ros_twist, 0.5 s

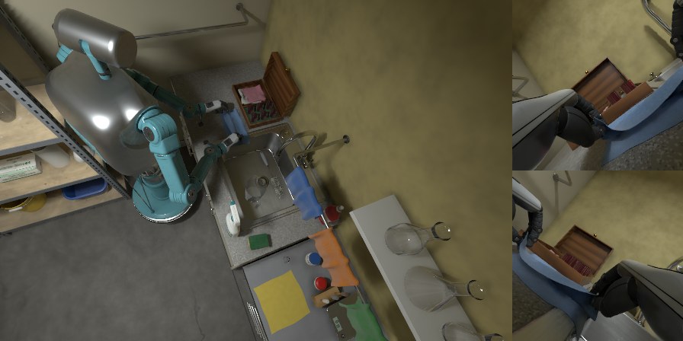R 414 -329 35, 68 -2 -73, 72 -21 67, 0, tips 15 45 122, 22 55 125, 4 53 124. L 500 -149 36, 59 -33 -74, -70 25 -67, 0, tips 15 -45 122, 22 -55 125, 4 -52 123. Base. Camera -204 -741 1278, 39 15 -91, 64 -76 15

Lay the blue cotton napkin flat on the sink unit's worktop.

right_twist: {linear: {x: -0.017, y: 0.008, z: -0.017}, angular: {x: 0.03, y: 0.05, z: 0.01}}
right_gripper: {position: 0.000}
right_thumb: {thumb_x: 0.000, thumb_y: 0.000, thumb_z: 0.000}
right_index: {index_x: 0.000, index_y: 0.000, index_z: 0.000}
right_middle: {middle_x: 0.000, middle_y: 0.000, middle_z: 0.000}
left_twist: {linear: {x: -0.015, y: 0.005, z: -0.017}, angular: {x: 0.03, y: 0.04, z: 0.00}}
left_gripper: {position: 0.000}
left_thumb: {thumb_x: 0.000, thumb_y: 0.000, thumb_z: 0.000}
left_index: {index_x: 0.000, index_y: 0.000, index_z: 0.000}
left_middle: {middle_x: 0.000, middle_y: 0.000, middle_z: 0.000}
cmd_vel: {linear: {x: 0.000, y: 0.000}, angular: {z: 0.000}}
